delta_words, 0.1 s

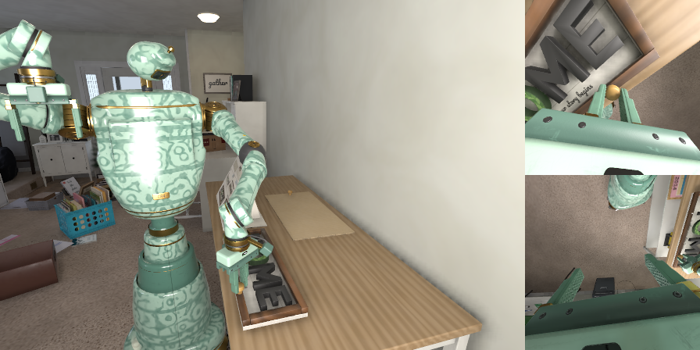R -532 89 667, 0 100 -1, 91 0 41, 110. L -65 490 604, 1 100 0, -64 1 -77, 24. Base. Camera 548, 0 29 96, 100 1 0

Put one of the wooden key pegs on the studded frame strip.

R right 0 L left 1 down 3 away 1 tipaway 1 cw 31 close 24
